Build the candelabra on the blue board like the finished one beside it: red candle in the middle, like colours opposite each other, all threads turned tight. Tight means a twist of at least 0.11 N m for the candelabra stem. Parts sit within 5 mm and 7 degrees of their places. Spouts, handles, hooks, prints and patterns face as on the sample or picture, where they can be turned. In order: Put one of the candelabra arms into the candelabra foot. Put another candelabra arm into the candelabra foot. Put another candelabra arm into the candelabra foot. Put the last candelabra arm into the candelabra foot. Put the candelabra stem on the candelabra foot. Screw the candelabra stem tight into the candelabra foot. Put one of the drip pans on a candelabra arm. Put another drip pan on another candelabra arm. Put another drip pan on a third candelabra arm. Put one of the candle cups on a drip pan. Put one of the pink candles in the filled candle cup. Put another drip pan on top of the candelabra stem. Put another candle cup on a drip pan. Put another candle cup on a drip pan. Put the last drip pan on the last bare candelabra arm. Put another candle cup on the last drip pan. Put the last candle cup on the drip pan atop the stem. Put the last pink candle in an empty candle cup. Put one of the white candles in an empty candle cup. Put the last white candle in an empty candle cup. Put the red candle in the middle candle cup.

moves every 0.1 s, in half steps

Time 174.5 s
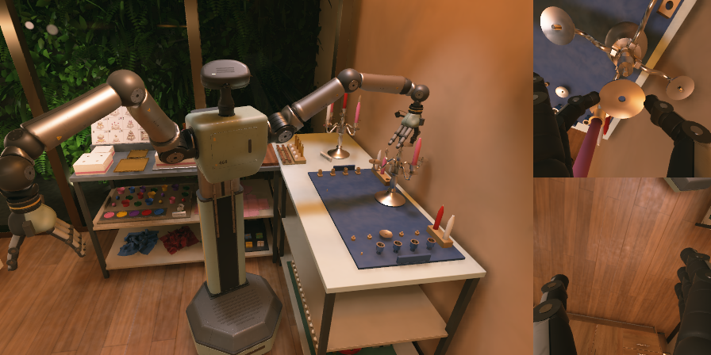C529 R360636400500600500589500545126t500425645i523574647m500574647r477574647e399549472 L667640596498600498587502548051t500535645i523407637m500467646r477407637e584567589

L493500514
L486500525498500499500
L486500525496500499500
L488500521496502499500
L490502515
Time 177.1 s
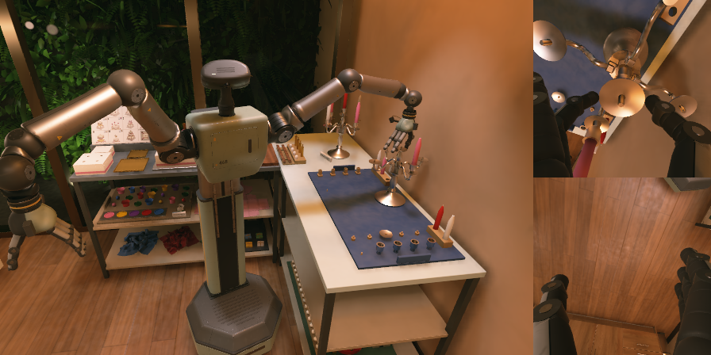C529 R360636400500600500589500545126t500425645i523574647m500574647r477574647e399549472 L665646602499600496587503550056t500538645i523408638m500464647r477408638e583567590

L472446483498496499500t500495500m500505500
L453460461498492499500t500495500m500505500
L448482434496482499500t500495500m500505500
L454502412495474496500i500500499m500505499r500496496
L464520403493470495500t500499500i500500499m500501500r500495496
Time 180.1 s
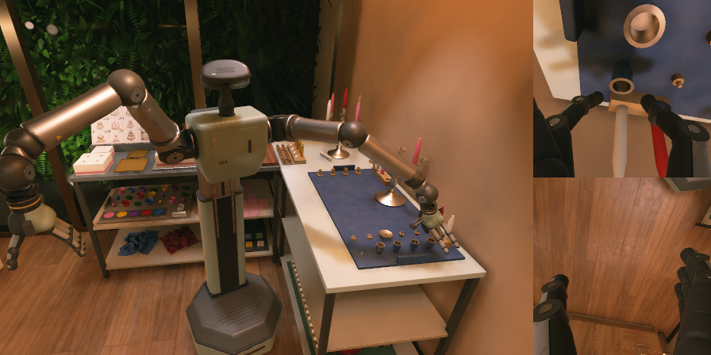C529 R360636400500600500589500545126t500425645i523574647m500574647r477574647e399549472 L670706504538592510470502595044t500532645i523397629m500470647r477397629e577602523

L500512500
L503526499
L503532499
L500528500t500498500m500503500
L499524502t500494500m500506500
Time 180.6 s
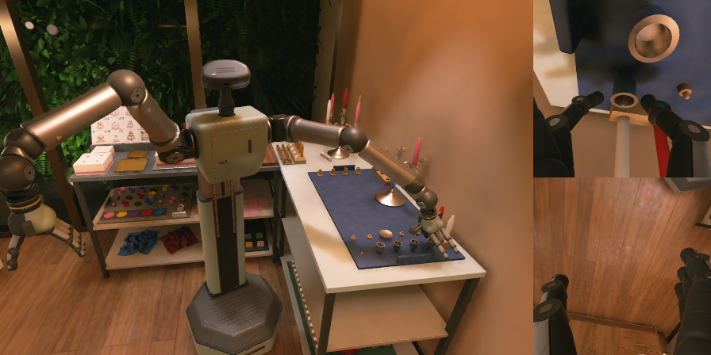C529 R360636400500600500589500545126t500425645i523574647m500574647r477574647e399549472 L670713503538592510470502595043t500531645i523397629m500471647r477397629e578607523

L499518502t500491500m500509500
Lt500489500m500506500
L497502501t500495500m500506500
Lt500499499m500503499
Lt500496498i500502501m500509497r500503503
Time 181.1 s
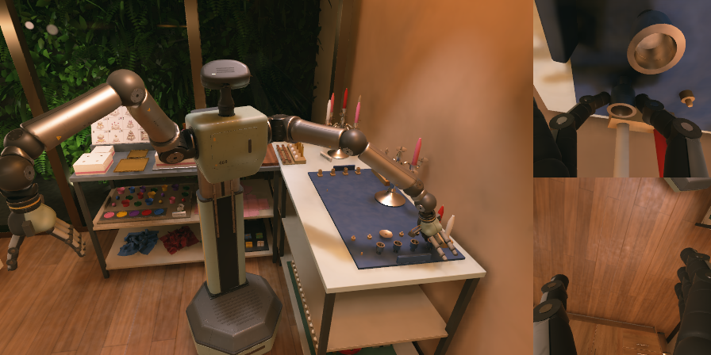C529 R360636400500600500589500545126t500425645i523574647m500574647r477574647e399549472 L670715504538592510470502595028t500524645i523397629m500479647r477397629e578610523

Lt500491497i500505504m500514495r500506505
L499498502t500489496i500506505m500515494r500506505
Lt500488496i500506505m500515494r500506505
Li500506505m500515495r500506505
L499494502i500507505r500507505
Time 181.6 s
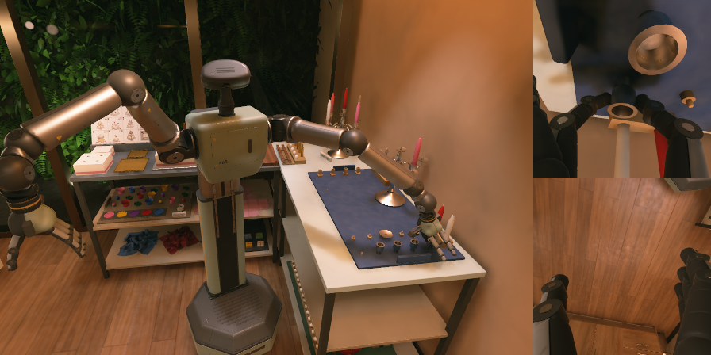C529 R360636400500600500589500545126t500425645i523574647m500574647r477574647e399549472 L670715503538592510470502595025t500524645i523405636m500481646r477405635e578610523

L499480502i500507505r500507505
L497462501i500507504
L497442503i500506504r500505503
L498424506
L499408508500502500500t500489497i500505502
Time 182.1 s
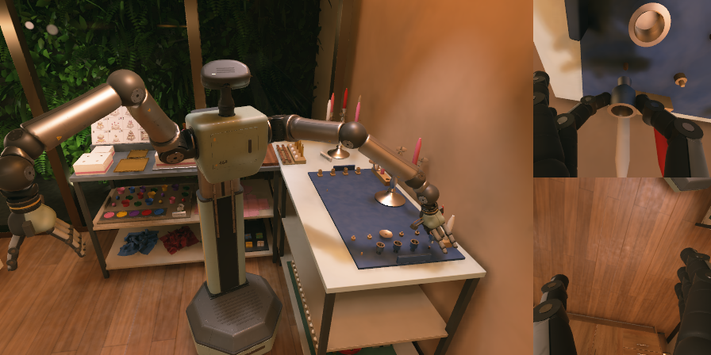C529 R360636400500600500589500545126t500425645i523574647m500574647r477574647e399549472 L670704503538592509471503596025t500523644i523414642m500480646r477414641e576600523

L500398513500506500500i500502501r500503501
L500396517500508500500
L502394522500508500500i500503501r500503502
L505400527499508502500i500503501r500505502
L506402534499506502500
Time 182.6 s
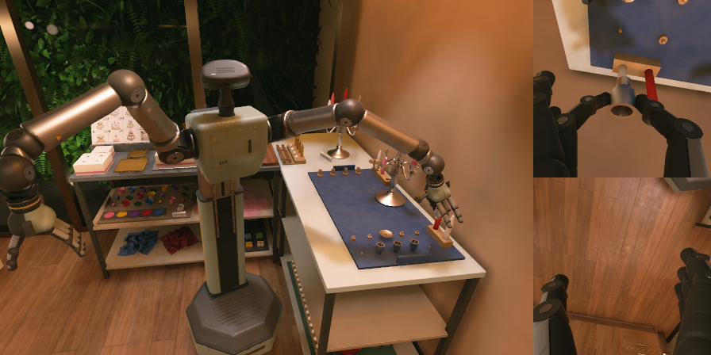C529 R360636400500600500589500545126t500425645i523574647m500574647r477574647e399549472 L671675508539592506478503597025t500523645i523419644m500480646r477418644e572580527

L507404543500506500500i500503501r500502501
L510404548500508500500m500516494r500502501
L509414555502508501500
L513418562502508501500
L515424569500508500500
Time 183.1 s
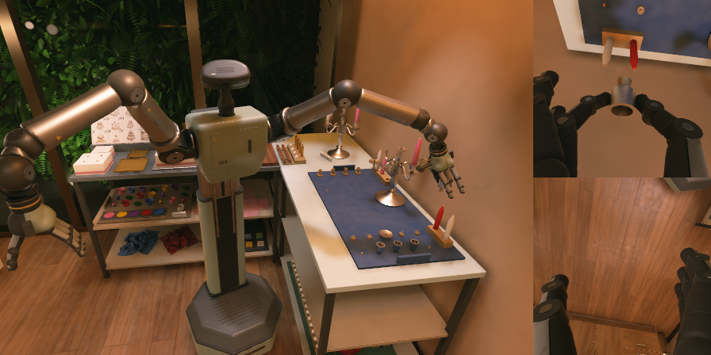C529 R360636400500600500589500545126t500425645i523574647m500574647r477574647e399549472 L675650521539592504485502599025t500523645i523422645m500480646r477422645e569566537

L516430578500508500500
L517440587499508502500
L520450591499508502500
L522458596500508500500
L521466599500508500500
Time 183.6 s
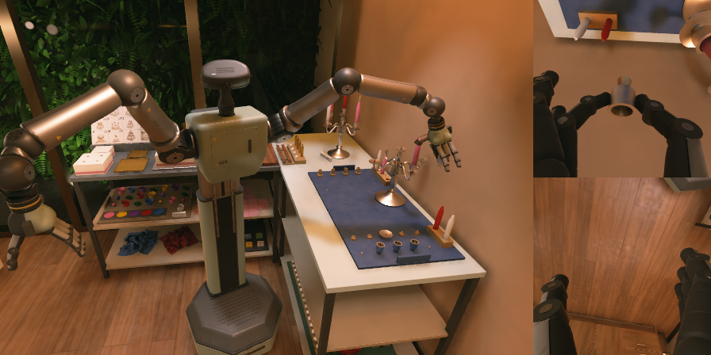C529 R360636400500600500589500545126t500425645i523574647m500574647r477574647e399549472 L680635545539592501493502600025t500523645i523422645m500480646r477422645e572559551

L520476601500508500500
L522484602500508500500
L524494603500508500500
L522502602501506498500
L521510604501508498500
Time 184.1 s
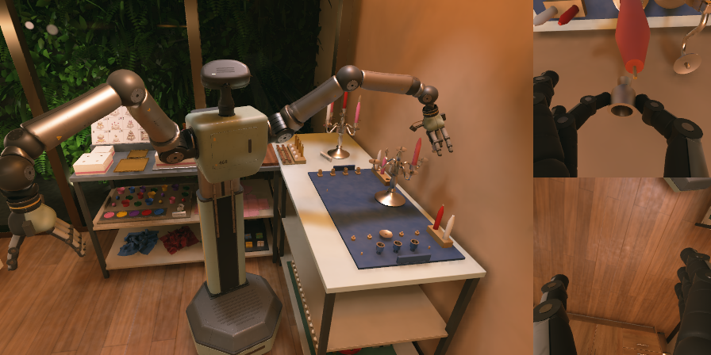C529 R360636400500600500589500545126t500425645i523574647m500574647r477574647e399549472 L687631573539592498500502600025t500523645i523422645m500480646r477422645e578560568

L521516599500508500500
L521526599500508500500
L520534595500508500500
L517544585500506500500
L514550571501504498500
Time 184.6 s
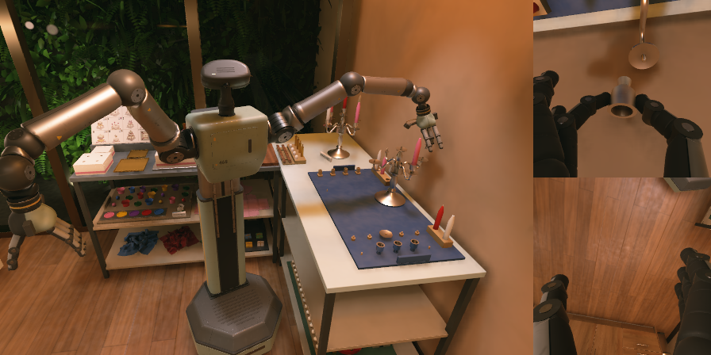C529 R360636400500600500589500545126t500425645i523574647m500574647r477574647e399549472 L693640599538592495507502600025t500523645i523422645m500480646r477422645e586571587

L509542546501502498500
L502532522
L498514506
hold
hold
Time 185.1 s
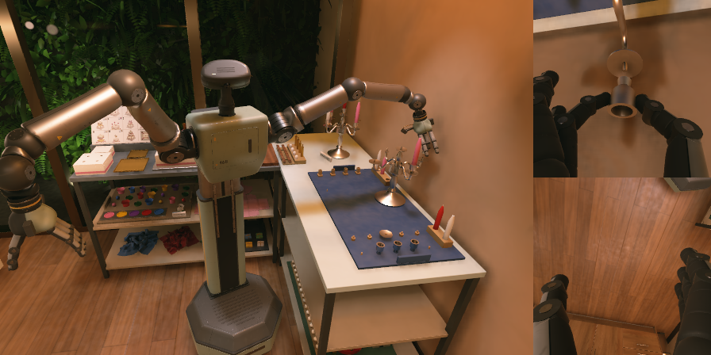C529 R360636400500600500589500545126t500425645i523574647m500574647r477574647e399549472 L695648605539592495508502600025t500523645i523422645m500480646r477422645e589576591

hold
hold
hold
hold
L496496499
hold
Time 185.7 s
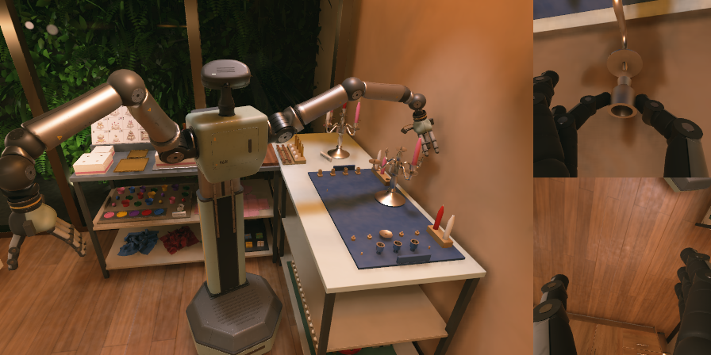C529 R360636400500600500589500545126t500425645i523574647m500574647r477574647e399549472 L695647605539592495508502600025t500523645i523422645m500480646r477422645e589576591

L496496500
hold
hold
L499500502497500503500
L501504503496500505500
L500510504496500505500
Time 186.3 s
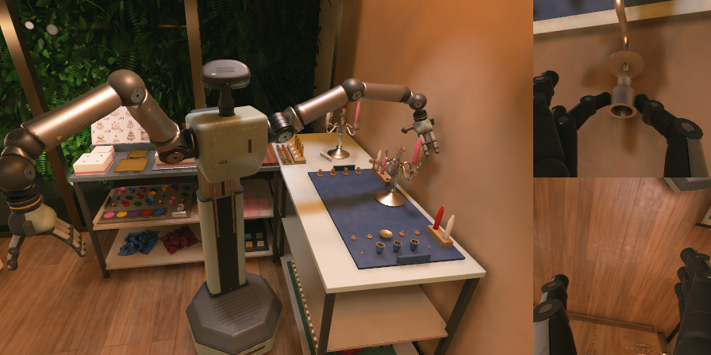C529 R360636400500600500589500545126t500425645i523574647m500574647r477574647e399549472 L695648605537593494508504600025t500523645i523422645m500480646r477422645e590578593

L499514502496500505500
L497516501
L497512501
L496510500
L496510500
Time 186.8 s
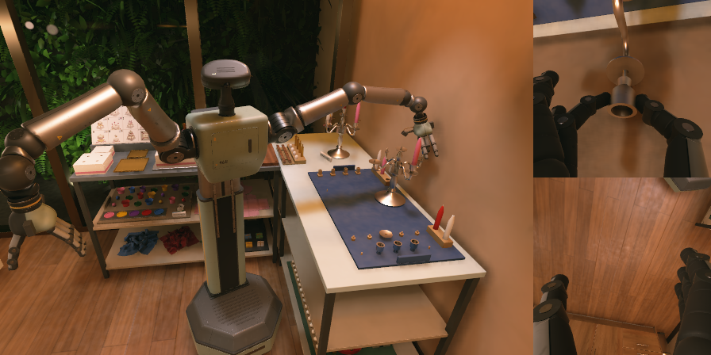C529 R360636400500600500589500545126t500425645i523574647m500574647r477574647e399549472 L696652606535593492508505600025t500523645i523422645m500480646r477422645e591581595

L496512500
L497514501
L497514501
L497514501
L496506500
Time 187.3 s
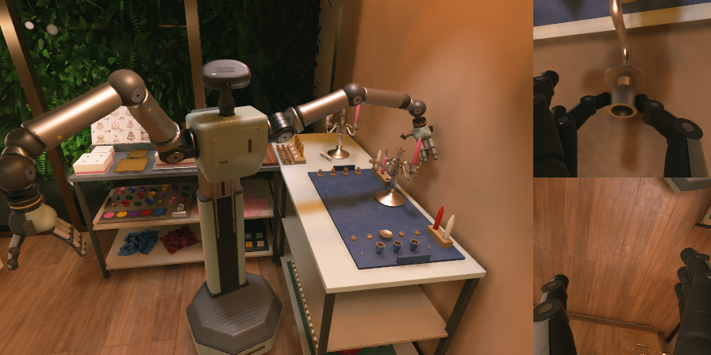C529 R360636400500600500589500545126t500425645i523574647m500574647r477574647e399549472 L696657605535593492508505600025t500523645i523422645m500480646r477422645e592583594

L496500500
hold
hold
L497498501500498500500t500492498m500512496
L497498501500496500500t500497499m500504499
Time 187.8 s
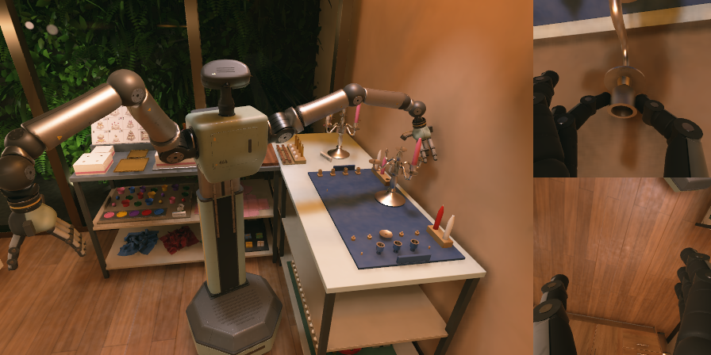C529 R360636400500600500589500545126t500425645i523574647m500574647r477574647e399549472 L696657606535593493507505600026t500523645i523422645m500480646r477422645e592583594

L496498500t500501500m500499500
hold
Lt500501500
L497496501t500501500m500499500
L497486501t500503500m500497500
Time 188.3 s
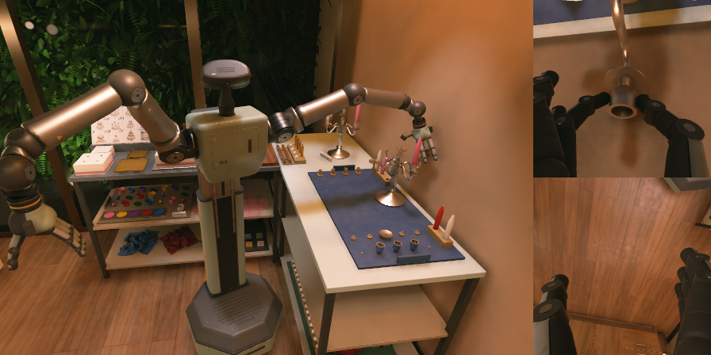C529 R360636400500600500589500545126t500425645i523574647m500574647r477574647e399549472 L696657605535593493506505600030t500526645i523422645m500478647r477422645e591582594

L497472501t500507500i500492496m500492500r500492496
L497460501t500507500i500486492r500486492
L498452499t500504500i500486492r500484491e497496503
L500432489t500501500i500487492r500485490e498498506
L502416477499504502500i500490493r500489491e497498507
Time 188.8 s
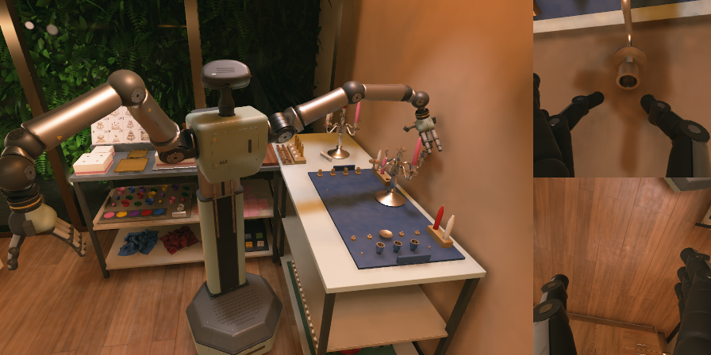C529 R360636400500600500589500545126t500425645i523574647m500574647r477574647e399549472 L696643604535593493507505600043t500531645i523405635m500471647r477404635e590581595

L496414460500510504500i500491493r500492494
L487420442500514504500
L475434424502518505500
L463454416502518505500r500499499
L457474409502518507500i500499499
